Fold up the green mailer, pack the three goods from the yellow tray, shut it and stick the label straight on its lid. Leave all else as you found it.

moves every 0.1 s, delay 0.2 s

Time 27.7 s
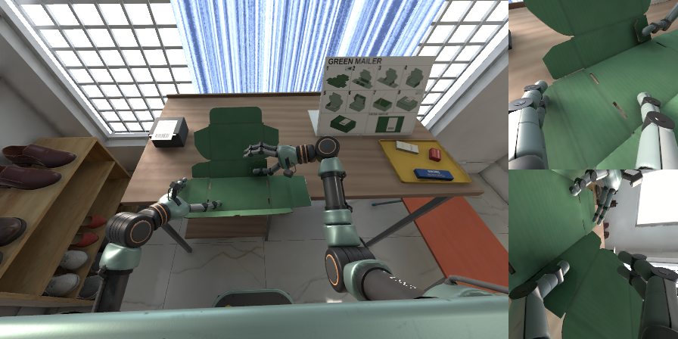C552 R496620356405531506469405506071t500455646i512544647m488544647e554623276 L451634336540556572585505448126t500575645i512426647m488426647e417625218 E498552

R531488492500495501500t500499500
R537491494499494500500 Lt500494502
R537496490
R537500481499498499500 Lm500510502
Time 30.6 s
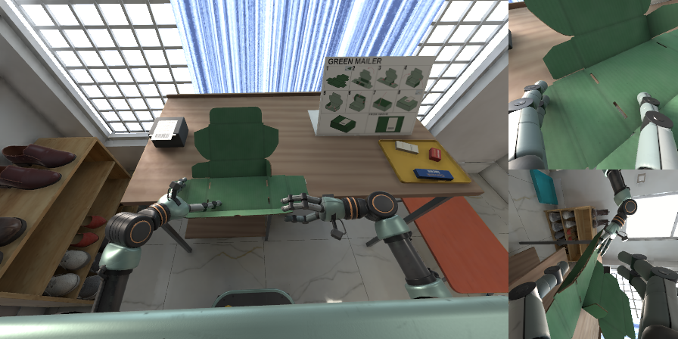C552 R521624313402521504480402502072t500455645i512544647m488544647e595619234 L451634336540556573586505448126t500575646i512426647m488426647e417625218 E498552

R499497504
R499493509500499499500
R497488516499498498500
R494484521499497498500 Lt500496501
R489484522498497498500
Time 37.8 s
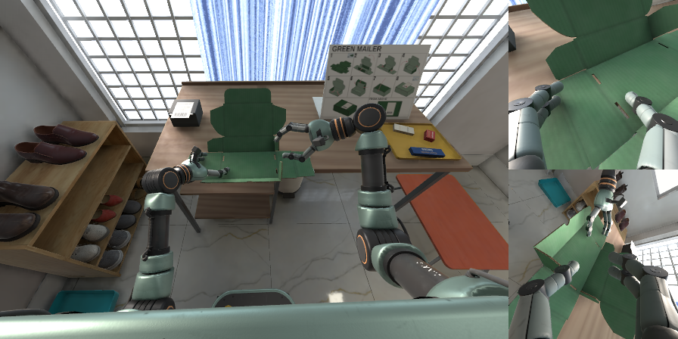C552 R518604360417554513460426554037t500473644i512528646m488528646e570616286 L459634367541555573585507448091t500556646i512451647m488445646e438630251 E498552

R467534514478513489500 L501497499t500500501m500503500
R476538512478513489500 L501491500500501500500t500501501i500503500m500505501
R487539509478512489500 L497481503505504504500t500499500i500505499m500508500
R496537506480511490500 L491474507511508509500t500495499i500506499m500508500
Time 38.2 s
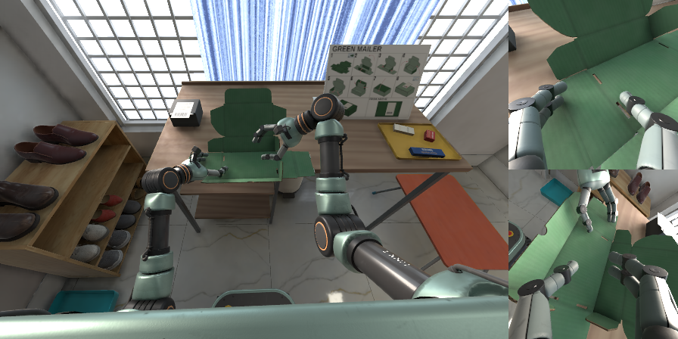C552 R502615367430571507464456582044t500469645i512530647m488530647e546612293 L460633367541556572585506447081t500549646i512455647m488448646e439630250 E498552

R501532503485508492500 L486475510518512514500t500493500i500506500m500507500
R503524501490505495500 L484479512524516517500t500500499i500498500m500501500
R502515500 L485484512526518518500t500499500i500495501
R501508500499501499500 L486487512527519519500i500495500
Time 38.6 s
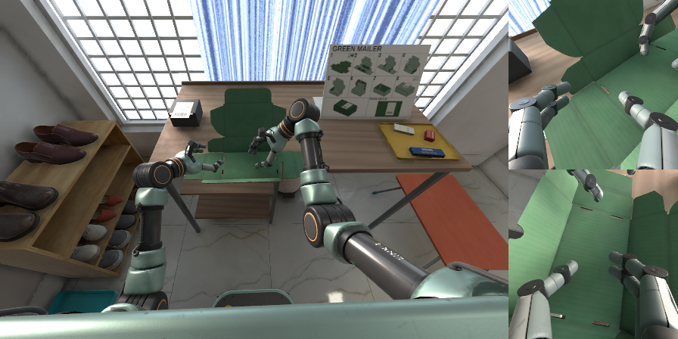C552 R499631369441580495474487596045t500469645i512530647m488530647e540607296 L456624370542549576577525441070t500546646i512461646m488457647e432629253 E498552

L488492511526519518500t500499500
R502508499 L489495512526519518500
L490496512526519518500
L492497511525519517500
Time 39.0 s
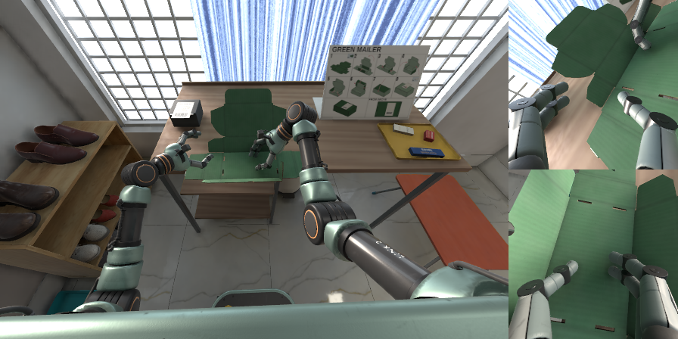C552 R499634371442581493475490596044t500469645i512530647m488530646e541606298 L450619376553531579548565441072t500545646i512456647m488457647e417627255 E498552

Rt500500501m500502501 L493497510525519517500
L494499510526520517500
Rm500502502 L495501511526520517500
Rt500499501 L497502511527520517500
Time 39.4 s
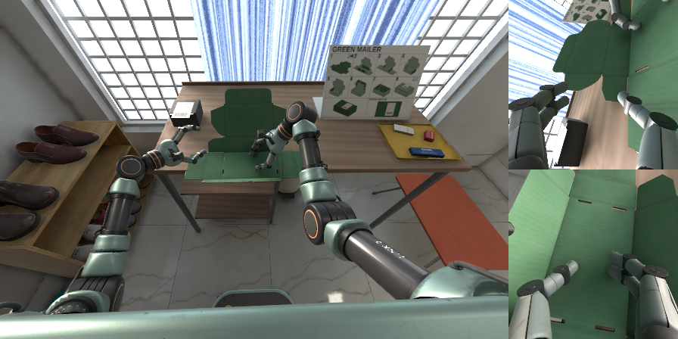C552 R499633371442581493475490596044t500469645i512530647m488530646e541606298 L446617381568518571514592463072t500545646i512456646m488457647e409622262 E498552

L499504511527520517500
L500507511526520517500
Rm500503502 L503510511525519516500
L505513511525519515500
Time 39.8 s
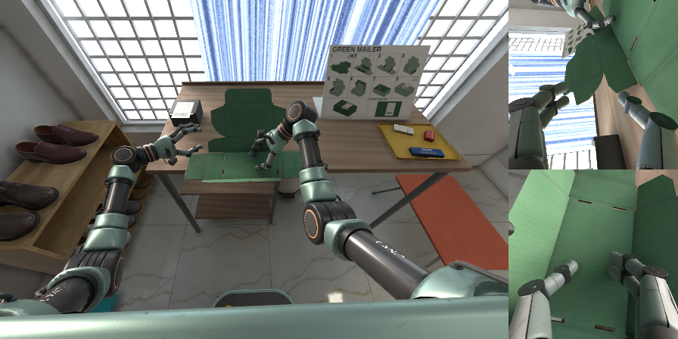C552 R499633371442581493475490596044t500468646i512530647m488529646e541606298 L445618385583512554485599502072t500545646i512456646m488456647e408616275 E498552

Rm500504502 L506512508519515512500
Rm500504501 L506509505513510508500
Rm500505501 L503506502507505504500
hold
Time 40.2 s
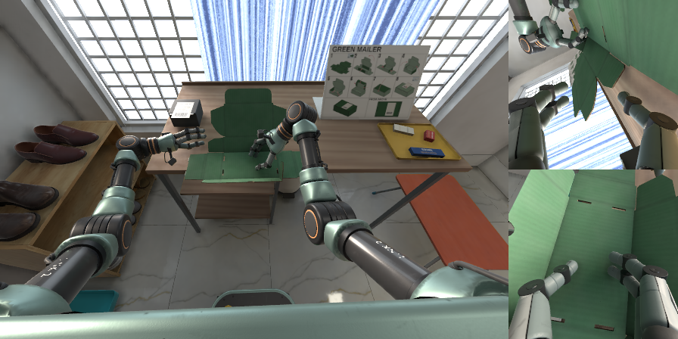C552 R499633370442581493475490596044t500468646i512530647m488529647e541606298 L447623389593514535472587541072t500545646i512456646m488456647e412605292 E498552

Rm500505501 L501500501500500501500
hold
hold
Rm500505501 L505501501
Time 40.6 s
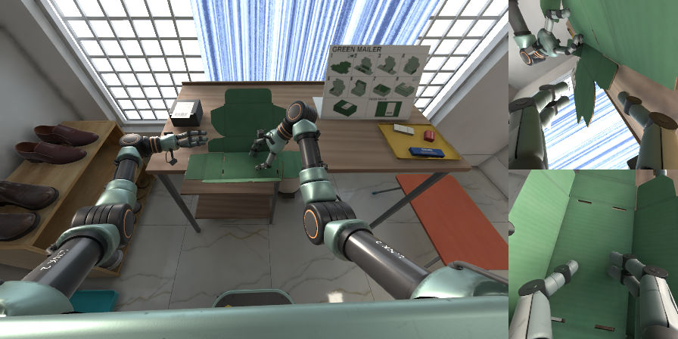C552 R499633370442581493475490596044t500469646i512530647m488530646e541606298 L447624389594515531471583548072t500545646i512456646m488456647e413602295 E498552

L510501502
L517501502
Rm500506502 L522500502
Rt500498500 L520494497498500500500
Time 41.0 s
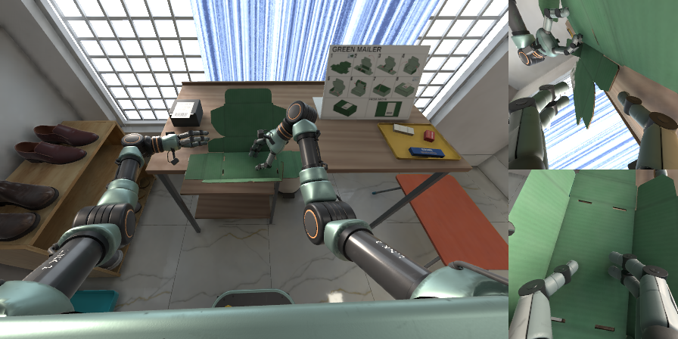C552 R499633370442581493475491596044t500469646i512530647m488530646e541606298 L449625390594515531471583548072t500545646i512456646m488456647e414603295 E498552

L516486490497499500500
L512481483495499500500
L514478480493499500500
Rm500507502 L519481483492498499500
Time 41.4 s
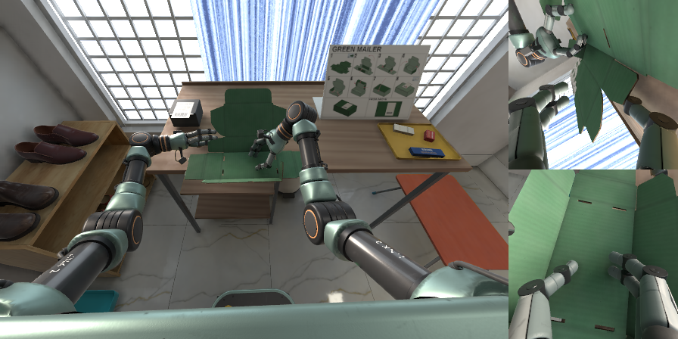C552 R499633370442581493475490596044t500468645i512530647m488529646e541606298 L457622388593516532470584545073t500545646i512456646m488456647e417607292 E498552

L527486487491498499500t500498500
L531494493491498499500
L532502500492498499500t500497500
Rm500508502 L531508506492498499500
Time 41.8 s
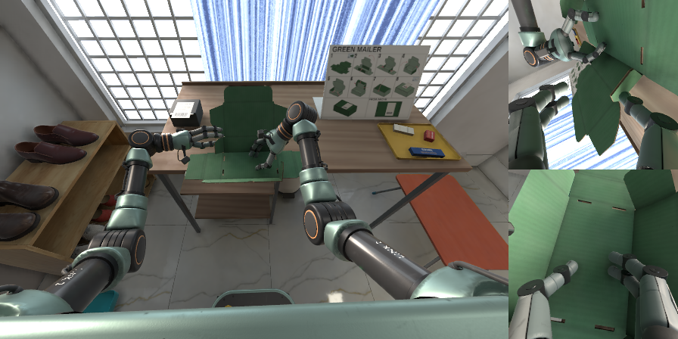C552 R499633370442581493475490596044t500469645i512530647m488530646e541606298 L465615381593520532469589534074t500547646i512456646m488456647e419614284 E498552

L527512510492498499500t500498500
Rt500498501 L519512511494499500500t500499500
L511510509496499500500
L502503503499500500500
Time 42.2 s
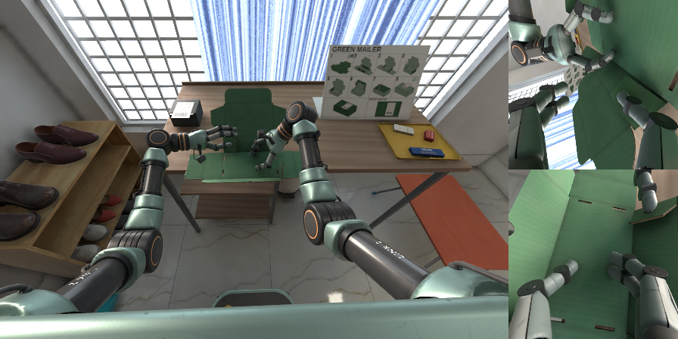C552 R499633370442581493475490596044t500469645i512530647m488530646e541606298 L477617382592523533469592522071t500544645i512456646m488456647e428615285 E498552

Rm500508502 L495496496502501500500t500501500
Rm500509502 L485489491505501500500
L476486488507502501500
L468488488508502501500t500502500
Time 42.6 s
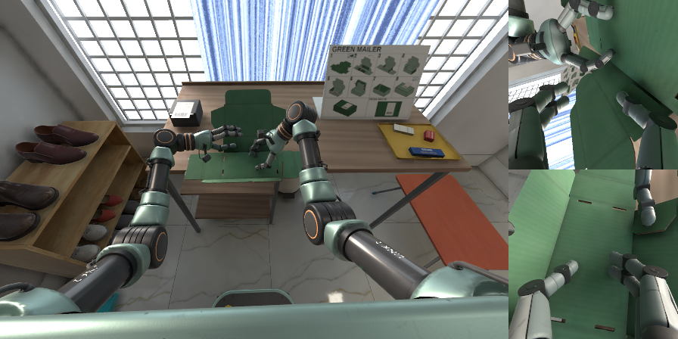C552 R499633370442581493475490596044t500469645i512530647m488530646e541606298 L479619384592523532469593520070t500543645i512456646m488456647e429615286 E498552

L464493490507503501500
Rt500497501 L464499484502503502500t500501500
L466501476497502503500
L467504467492502503500
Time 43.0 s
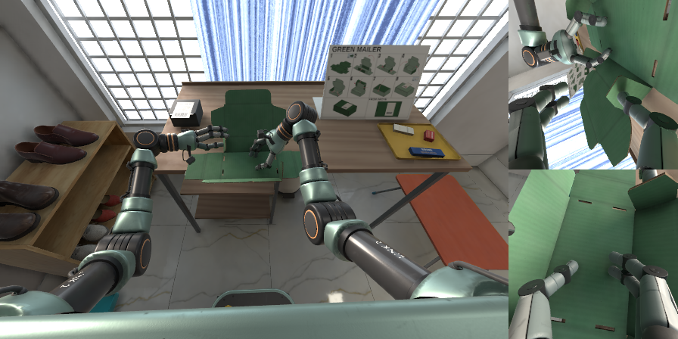C552 R499633370442581493475490596044t500469645i512530647m488530646e541606298 L466614379592521532469590531072t500545645i512456646m488456647e419615283 E498552

L468506461489501503500
Rm500510503 L471508458488501501500
L476509457488501499500
Rm500510502 L485511460488500497500
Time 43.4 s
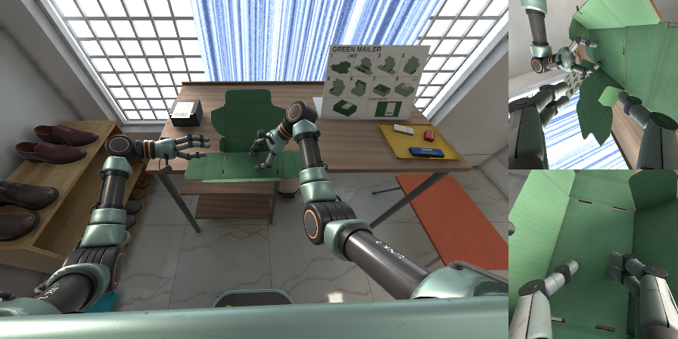C552 R499633370442581493475490596044t500469646i512530647m488530646e541606298 L451616366592528527465591523072t500545645i512456646m488456647e405616273 E498552

Rt500497500 L494513466489500495500
L506513472490500494500
Rt500496500 L516511478491500494500
Rm500511502 L526508485493500495500
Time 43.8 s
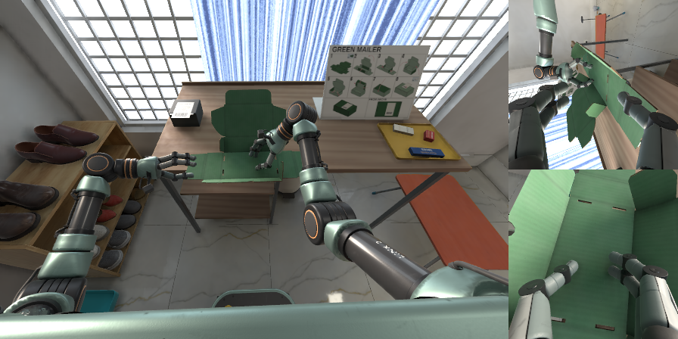C552 R499633371442581494475490596044t500469646i512530647m488530647e541606298 L444621349593529522469595507072t500545645i512456646m488456647e394615258 E498552

L529504493496500497500
L526501499
Rt500497501 L518499502
L510499502
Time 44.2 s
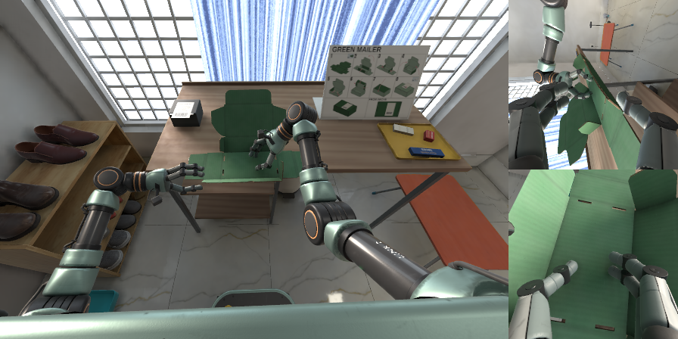C552 R499633371442581494475490596045t500468645i512530647m488530647e541606298 L453624342595524520476597497072t500545645i512456646m488456647e398620251 E498552

L504499500
Rm500512502
hold
hold
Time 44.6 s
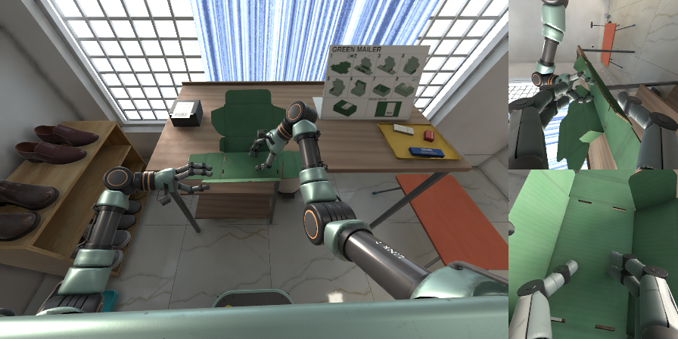C552 R499633371442581494475490596045t500468645i512530647m488530647e541606298 L458624342595524520476597497072t500545645i512456646m488456647e402622252 E498552

L501500501
L501499502
L501495505500501500500
Rm500512502 L501491510499502500500
L502486517499503502500
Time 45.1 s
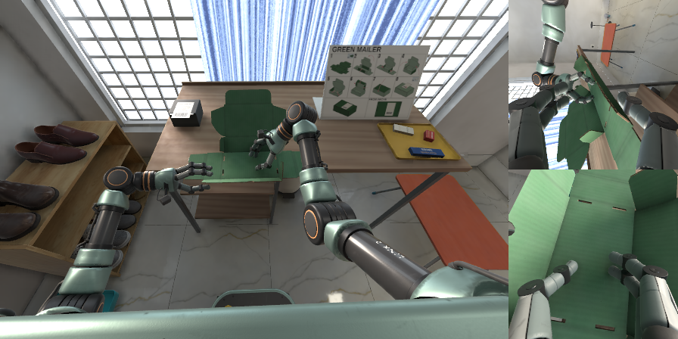C552 R499633371442581493475490596045t500468645i512530647m488530647e541606298 L458624342595524520476597497072t500545645i512456646m488456647e403622252 E498552

L506483522499503503500
Rm500513502 L512482523498504503500
L518485521498505504500
L524489518498506504500
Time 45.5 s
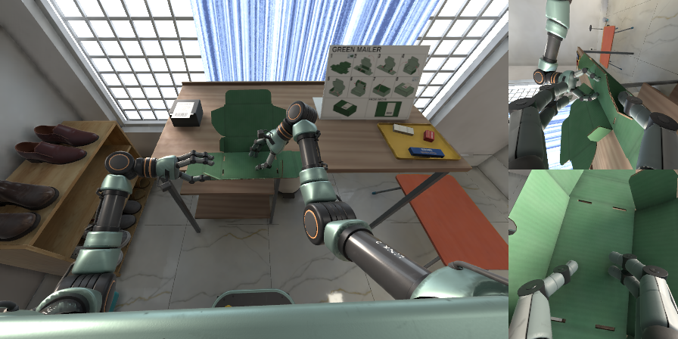C552 R499633371442581493475490596045t500468645i512530647m488530647e541606298 L460618349595527515473596496073t500546645i512456646m488456647e406621262 E498552

L528495512499506504500t500498500
L531501505499505504500t500497500
L531506500499505504500
L527510494498505504500t500497500
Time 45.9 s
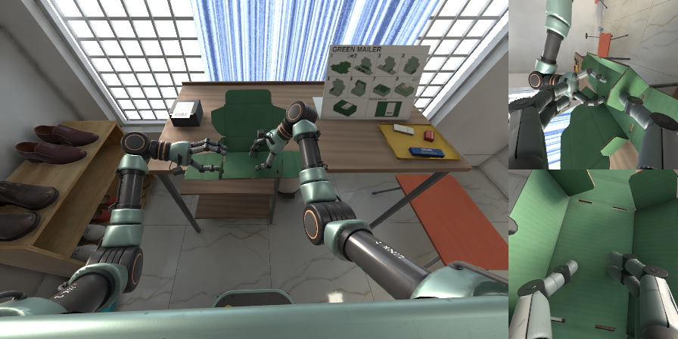C552 R499633370442581493475490596045t500468645i512530647m488530647e541606298 L470614355594533506467594497074t500547645i512456646m488456647e417619276 E498552

L522512492499504504500
L515510492499503502500
L509507494499502501500
Lt500501500
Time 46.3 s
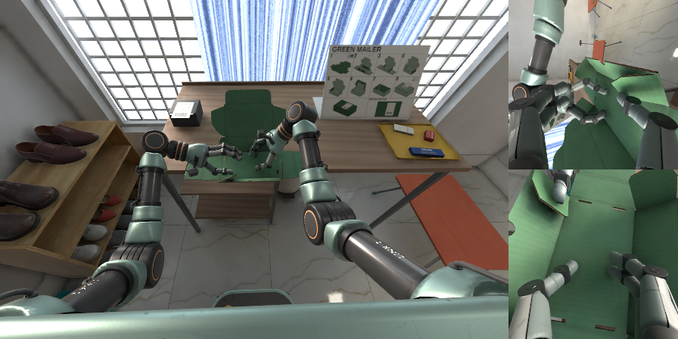C552 R499633370442581493475490596045t500468645i512530647m488530647e541606298 L480619353592538499462592498071t500543645i512456646m488456647e428620278 E498552

L501501500
Rm500513501
Lt500502500
hold
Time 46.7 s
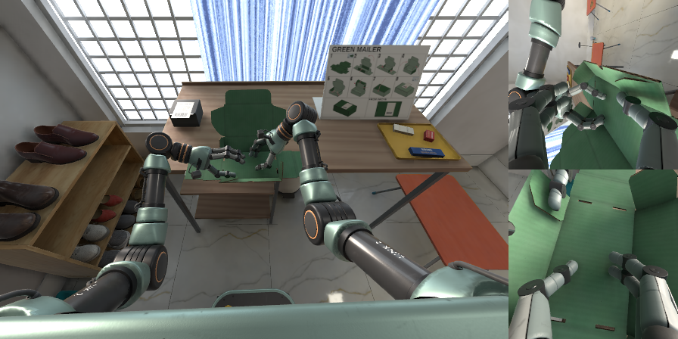C552 R499633370442581493475490596045t500469645i512530647m488530647e541606298 L482620352592539498461592497070t500543645i512456646m488456647e430621277 E498552

Lt500502501
Rt500501500i500499499m500503500 L500501501t500502501
Rt500505499i500496499m500497500
Rt500509498i500494499m500493499 Lt500502500
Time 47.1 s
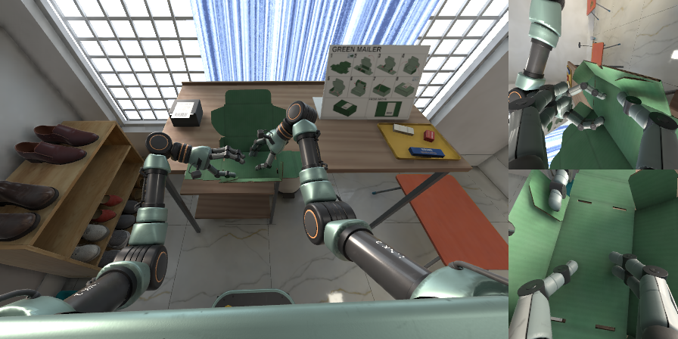C552 R499633370442581493476491597048t500468645i512530647m488535647e541606298 L482620352592539498461592497071t500544646i512456646m488456647e430621277 E498552

Rt500510498i500494499m500491499
Rt500505499i500497500
Rt500493502i500505501m500497501 L500499500t500500499i500503500m500503500
Rt500491502m500496502 L497496502500499500500t500490499i500511500m500511500
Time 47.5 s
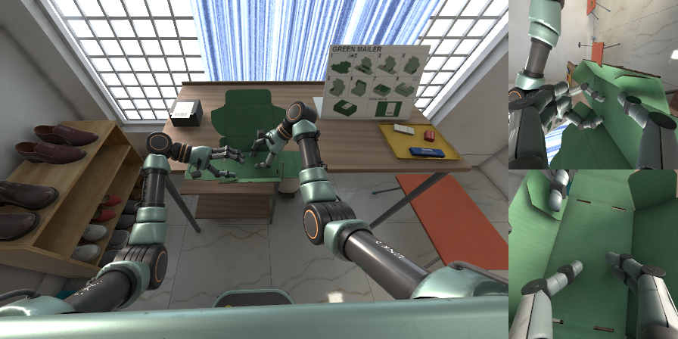C552 R499634371442581494475490596035t500477644i512525645m488533645e541606298 L482620352592538498461592497072t500545646i512456646m488456647e431621277 E498552

Rt500491502 L493493505501498499500t500496500i500504500m500503500
R502508497t500491501m500495501 L485489507501497497500t500487499i500510499m500509499
R502509497499500500500t500492501m500495501 L475487508501495496500t500479496i500516497m500516497
Rt500492501m500495501 L468490503502494496500t500476494i500519496m500520496
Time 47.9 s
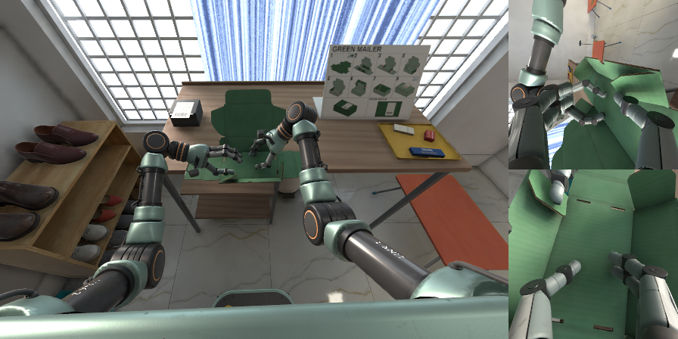C552 R499633371442581494475489596042t500472645i512530646m488533646e541606298 L479618353593537500463593497060t500539645i512462646m488462647e429620277 E498552

Rt500492502m500495501 L465496495502493495500t500504501i500498501m500498501
R502510496498500499500m500495500 L467506484501492494500
Rt500492502m500494500 L469516474501491494500
Rt500491502 L473525470502491494500
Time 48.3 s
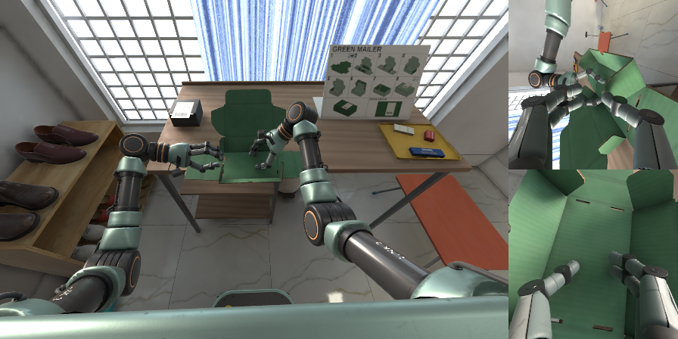C552 R499633371441581495476488596043t500471645i512530646m488532647e541607297 L465615353595531510469595496035t500525644i512473645m488474645e416619274 E498552

L474533469502491493500
Rt500490502 L475539475503491492500
L475542483503492491500t500501500
Rm500493499 L474545493503493491500
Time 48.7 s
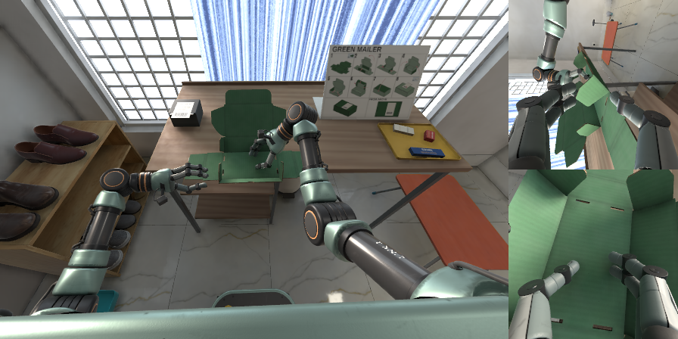C552 R499633371441581495476489596043t500471645i512530646m488532647e541606298 L453627342595521523479598495049t500533645i512467646m488467647e400621252 E498552

Rt500489502 L475545503503494491500
L477541513503495491500
Rt500489502m500493499 L482532521503496493500
Rt500488502 L489520526501497495500
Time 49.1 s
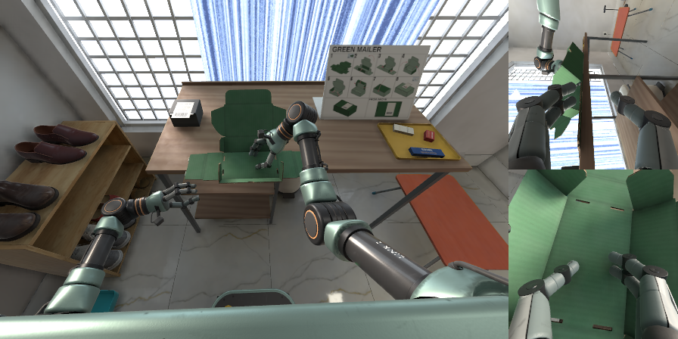C552 R499633371441581495476489596044t500470645i512530646m488532647e541606298 L442646340594507534494600498050t500534645i512467646m488467647e399621244 E498552

Rm500493499 L495510527500499498500
L498503522
R502510495t500488502m500493499 L500501516
L500500509
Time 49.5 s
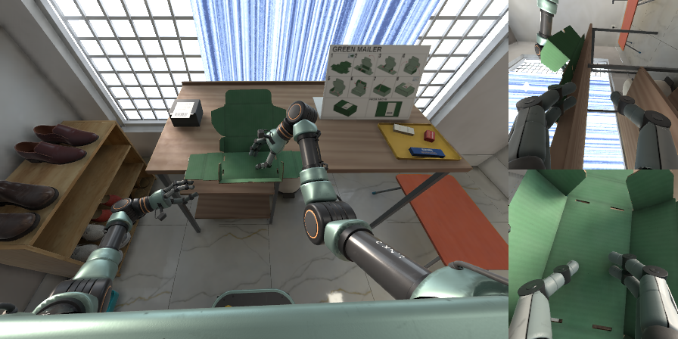C552 R499633371442581494476489596044t500470645i512530646m488531647e541606298 L437653351593499536501600500050t500534645i512467646m488467647e405621259 E498552

Rt500487503m500493499 L501499503
Rm500493499
hold
Rt500486502
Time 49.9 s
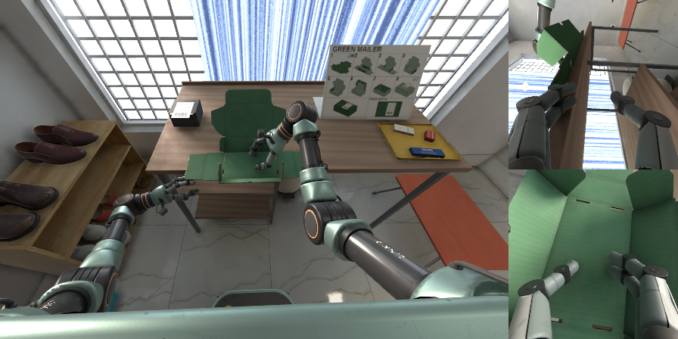C552 R499633371442581494476489596042t500470645i512530646m488529646e541606298 L437654354593500536500600500050t500534645i512467646m488467647e406619265 E498552

Rt500485502m500497500
Rm500498500
Rm500499500 L501499499
hold
Rt500485501m500501500
hold
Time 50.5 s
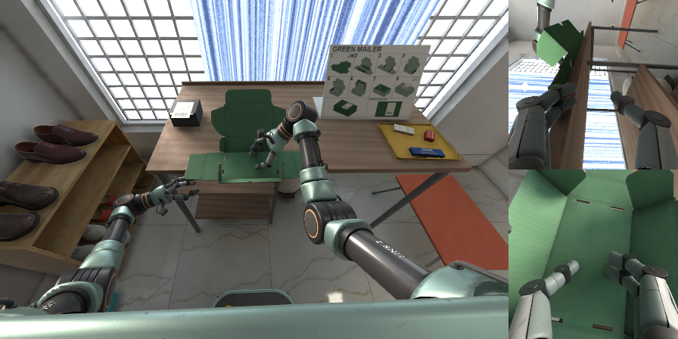C552 R499633371442581494476490597041t500470646i512530646m488527646e541606298 L437653354593500536500600500050t500534645i512467646m488467647e406620265 E498552

Rm500502500
Rm500502501 L500497500
Rm500503501 L500492499
R502510496499500499500 L501485499
Rm500504502 L501476499
R502509496t500488502m500504502 L503468500
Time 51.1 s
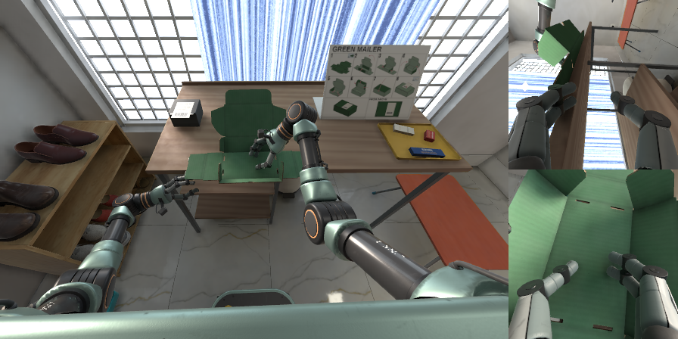C552 R499633371442581494476490597043t500469645i512530646m488527646e541606298 L437652354593500536500600500050t500534645i512467646m488467647e405620264 E498552

R502509496499499500500m500505502 L506465502500499500500
L510466505
Rt500491501m500506501 L514467509
R501510497499500500500t500492501m500506502 L518470512
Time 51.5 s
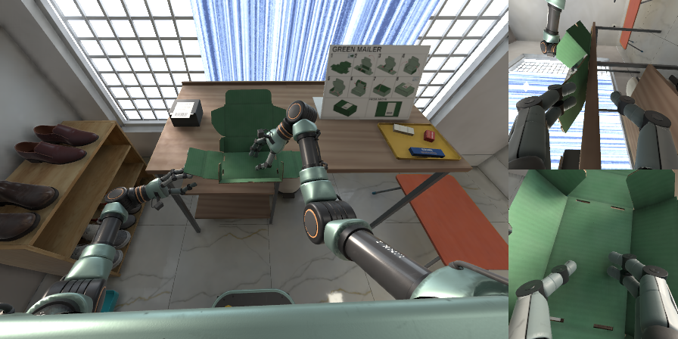C552 R499633371442581493476491597046t500466646i512530646m488528646e541606298 L438640354593501537499600500050t500534645i512468646m488467647e402620258 E498552

Rt500493501 L521473514
Rt500494501m500507502 L524475516i500498501
L526480516500500501500
Rt500495501m500508502 L528483516500500503500
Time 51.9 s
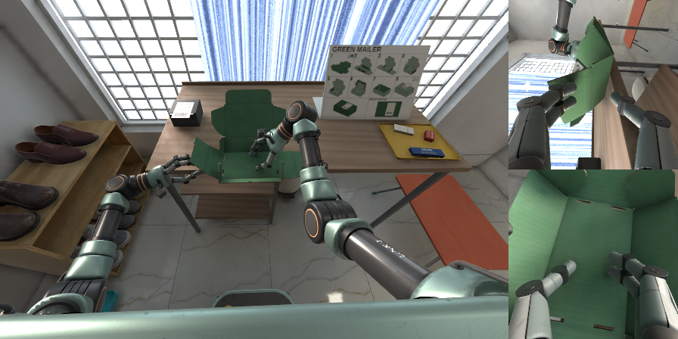C552 R499633371442581493476491597046t500466646i512530646m488528646e541606299 L445627359593500537500600500050t500534645i512468646m488467647e403620259 E498552

Rt500496501 L529486515500500506500i500498500
L526490513500500507500i500498500
Rt500497501m500509502 L520493509500500507500
R501510497t500497501 L512496505500500506500
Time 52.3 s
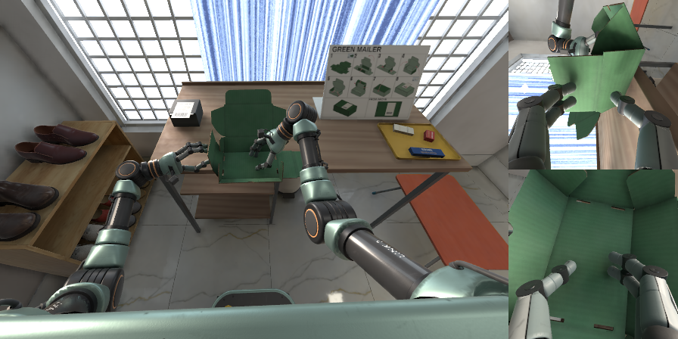C552 R499633371442581493476491597046t500466646i512530646m488529646e541606299 L456620366593504537495600500050t500534645i512467647m488467647e410621265 E498552

L506498502
Rt500497501m500509502
Rt500498501
hold
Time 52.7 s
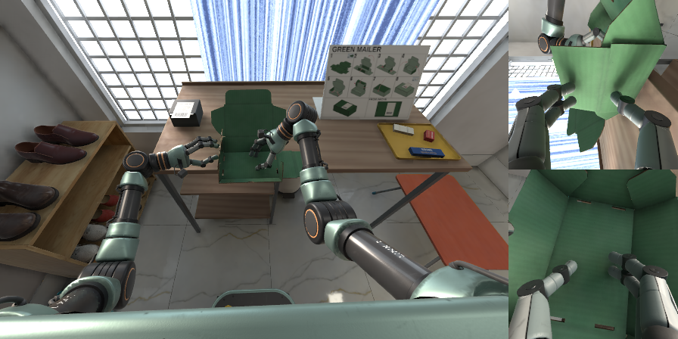C552 R499633371442581493476491597045t500467646i512530646m488530646e541606298 L462618368592511537488599500051t500534645i512466647m488467647e414622268 E498552

hold
Li500500501
L501501501i500501500
Rt500498500
Rm500509503
L500500501
hold
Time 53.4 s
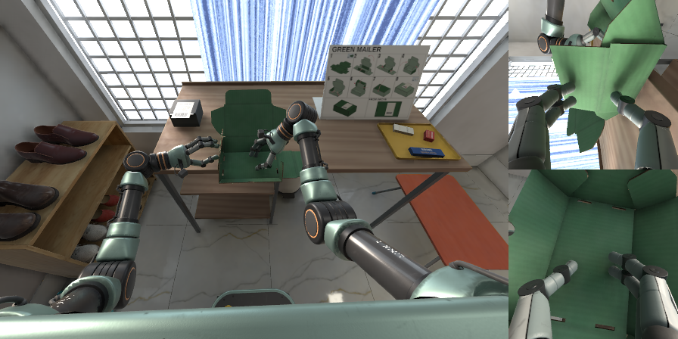C552 R499633371442581493476491597045t500468646i512530646m488530646e541606299 L462618369592511537488599500051t500534645i512466647m488467647e414622269 E498552

hold
R500500500500500500500
Rt500499500
R500501500t500501500
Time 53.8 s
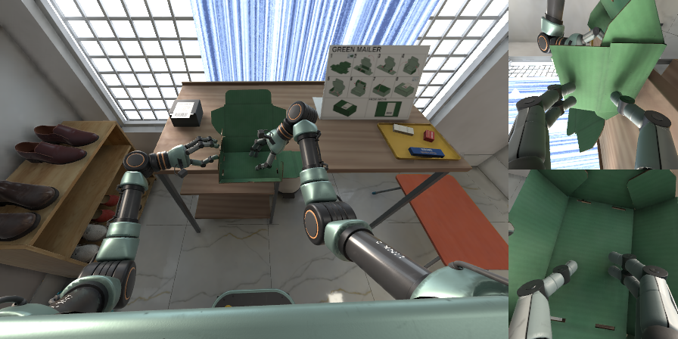C552 R499633371442581494476490597045t500468645i512530646m488530647e541606298 L462618369592511537488599500050t500534645i512467647m488467647e414621269 E498552

Li500501500
Rm500503500
R500499499500500500500t500501500m500502500
Rm500500499
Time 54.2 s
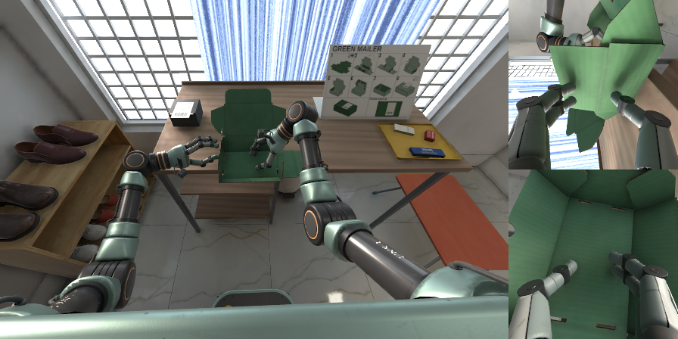C552 R499633370442581494476490597048t500468646i512530646m488536648e541606297 L462618368592511537488599500050t500534645i512467647m488467647e414621268 E498552

Rm500498499
Rm500495499
Rm500495499
Rt500498500i500502500m500498499 L499500498500500499500t500495500i500505500m500505500
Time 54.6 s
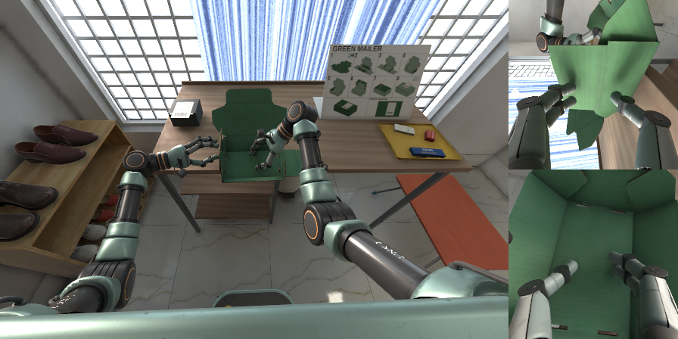C552 R499633370442581494477490597047t500468646i512530646m488535648e541606297 L462618368592511537488599500050t500534645i512467647m488467647e414621268 E498552

L494502496500500497500t500490500i500505500
R501499499t500499500i500502500 L486505492500500494500t500495500i500505500m500505500
L477509487500500492500t500495500i500505500m500505500
L469514483500500493500t500497500i500505500m500505500
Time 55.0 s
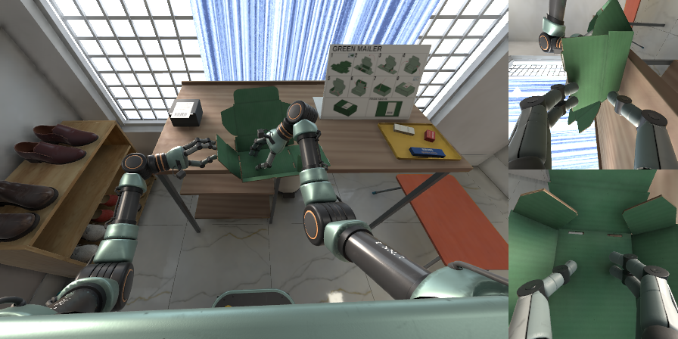C552 R499633370442581494476490597048t500467646i512531646m488532647e541606297 L460619367593509537491600500040t500528645i512472647m488471647e413621267 E498552

L468519481500500495500i500502499m500502499
L469523478t500499500i500501500m500501500
L473521476499499499500t500496499i500503499m500503499
L476514472497497500500t500491497i500508498m500508498
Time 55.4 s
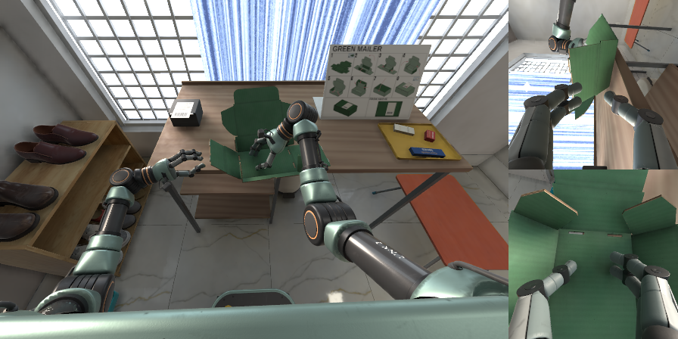C552 R499633370442581494476490597048t500467646i512532646m488532646e541606297 L447626360593500537500600499032t500524645i512476646m488475646e405621261 E498552

L480502467493495500500t500500501i500500501m500500501
L486491464489493500500t500504501i500498501m500499501
L496481467486493500500
L506475472483493501500
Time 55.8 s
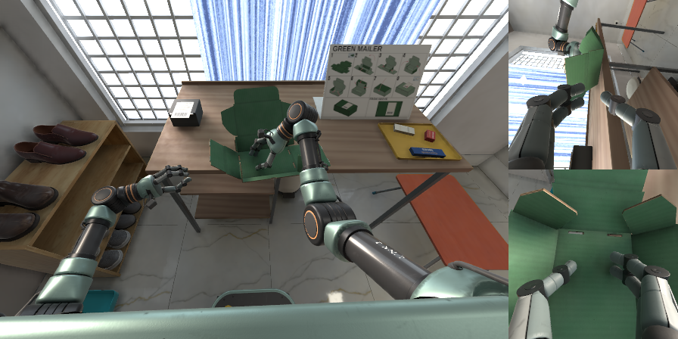C552 R499633370442581494476490597048t500467646i512532646m488532646e541606297 L437630348591503542500600492025t500521645i512479646m488479646e395618247 E498552

L517472481480493502500
L526472489478494502500
L530476498479495501500
L531479504480496501500
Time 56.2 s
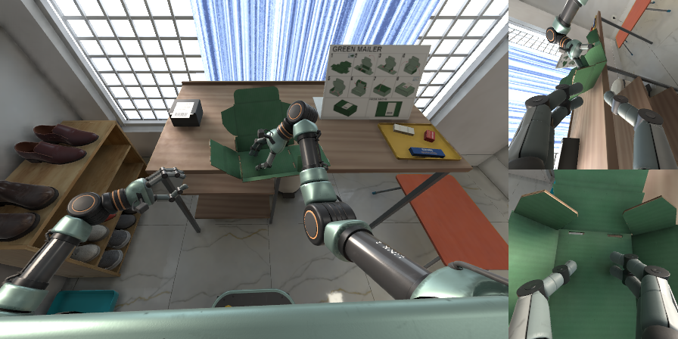C552 R499633370442581494476490597048t500467646i512532646m488532646e541606297 L440621338586518549500594465030t500524645i512477646m488478646e380606232 E498552

L531481508480496502500
L535483512479497503500
L538487517478497503500
L538491521478497503500
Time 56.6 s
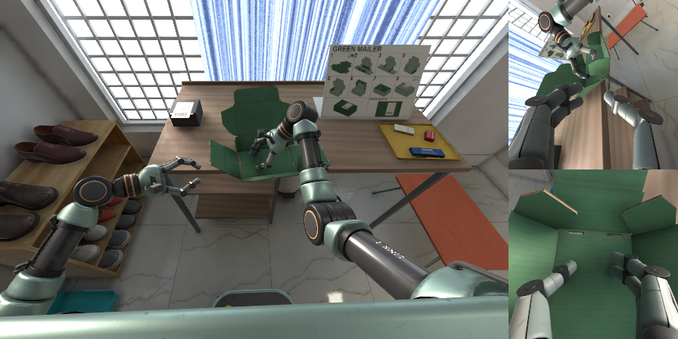C552 R499633370442581494476490597048t500467646i512532646m488532646e541606297 L454613340582535545500579439030t500524645i512477646m488478646e384611237 E498552

L538495522479498504500
L539499524479499505500
L540506527478500506500
L540514530478502506500
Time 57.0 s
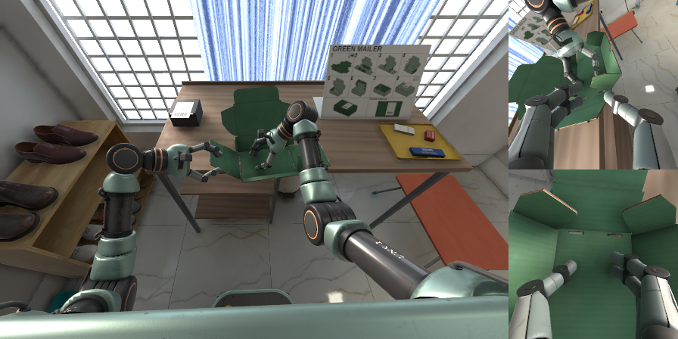C552 R499633370442581494476490597048t500467646i512532646m488532646e541606297 L470610349579551534499557418030t500524645i512477646m488478646e416624260 E498552

R501500498499499500500 L536524530480503506500
R502496500 L528532528483503507500
R505482505499501502500 L519536523487503507500
R509470510500502505500 L512536518491502505500
